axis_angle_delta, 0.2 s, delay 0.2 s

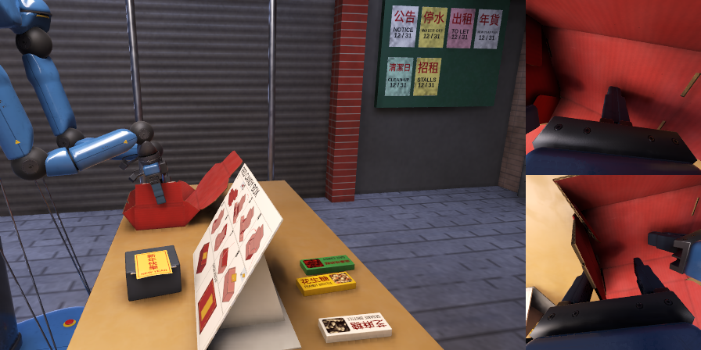R 506 -84 101, 20 6 -98, -4 100 6, 70. L 502 22 16, 14 -38 -92, 3 93 -38, 0. Base. Camera 606 -1352 502, 19 95 -26, 98 -19 1

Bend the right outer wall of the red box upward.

right position: 0.4 -7.2 4.9; rotation: 0.74 -0.68 0.02 1.0; gripper: 7.0
left position: 0.0 0.0 -1.0; rotation: 0.94 -0.10 0.31 0.4; gripper: 0.0
base: 0.0 0.0 0.0
